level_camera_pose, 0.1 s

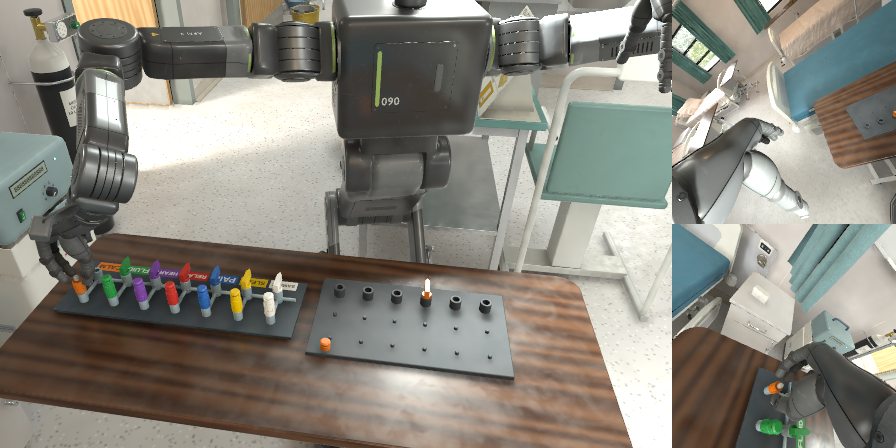R -407 543 635, 0 100 0, -93 0 36, 23, tips 15 28 124, 24 66 126, 6 66 126, -10 41 66, -21 39 59. L 440 250 742, 0 100 0, -9 0 100, 96, tips 15 12 123, 21 -106 124, 4 -106 125, -13 -107 122, -28 -104 102. Base. Camera 1476, 0 57 82, 100 0 0
R398636409500600500407500536023t500500500i500500500m500500500r500500500l500500500 L610562436500600500491500600096t500500500i500500500m500500500r500500500l500500500 B500500500

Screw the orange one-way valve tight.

R398636409500600500402500481023 L610563436
